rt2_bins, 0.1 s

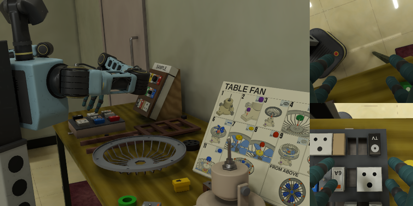R 386 49 99, -39 23 -89, 50 87 0, 76, tips 19 -46 131, 19 46 131, -19 45 131, -19 -45 131. L 308 317 153, -18 21 -96, 76 65 -1, 77, tips 19 47 131, 19 -46 131, -19 -47 131, -19 47 131. Base. Camera -727 -1148 481, 78 58 -23, 59 -81 -6

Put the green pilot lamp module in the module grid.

0 123 110 133 127 125 128 77 128 128 128 128 128 128 128 128 128 128 128 128 145 132 121 132 132 130 79 128 128 128 128 128 128 128 128 128 128 128 128 128 128 128
